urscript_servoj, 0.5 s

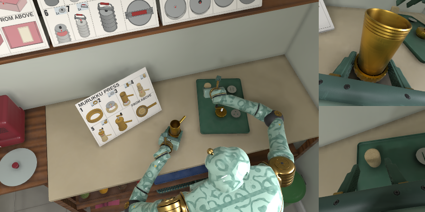R joints 80 35 -70 90 57 -90 -87, 699 -221 90, 71 -15 -69, -22 -98 -1, 56. L joints 32 33 -45 114 32 -41 -151, 544 55 17, 70 -61 -37, -66 -75 1, 67. Torso joints 246. Base. Camera -80 314 1467, 48 -14 -86, -33 -94 -3
servoj([1.3876, 0.6027, -1.2162, 1.5689, 0.9925, -1.5774, -1.5114]) # right
rq_move(126) # right
servoj([0.5567, 0.5804, -0.7862, 1.9979, 0.5639, -0.7200, -2.6430]) # left
rq_move(99) # left
set_torso([0.246])
set_base([0.000, 0.000, 0.0000])

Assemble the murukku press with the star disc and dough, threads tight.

servoj([1.3710, 0.5131, -1.2393, 1.3097, 0.8921, -1.3613, -1.6422]) # right
servoj([0.5564, 0.5802, -0.7858, 2.0000, 0.5632, -0.7223, -2.6423]) # left
rq_move(125) # left
set_base([0.000, 0.000, 0.0001])
